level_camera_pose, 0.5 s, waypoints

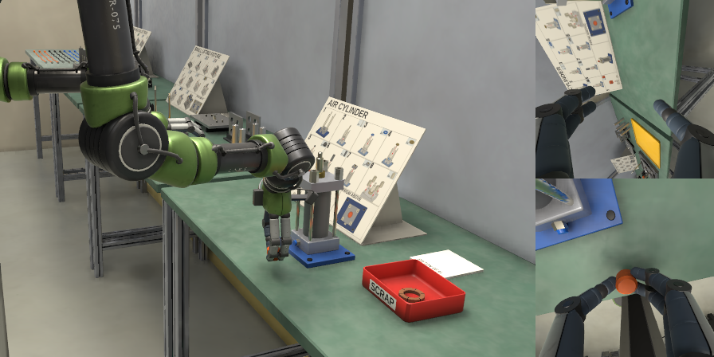R 32 523 1182, 0 100 0, 27 0 -96, 16, tips 0 -17 144, 12 16 146, -12 16 146. L -170 382 1393, 67 56 48, -64 77 0, 80, tips 0 49 145, 12 -48 147, -12 -48 147. Base. Camera 569, 1 30 95, 100 -4 0
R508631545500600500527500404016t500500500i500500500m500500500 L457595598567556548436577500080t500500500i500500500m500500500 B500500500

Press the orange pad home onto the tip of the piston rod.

R508601545500600499524500403001t500527486i500476489m500475488
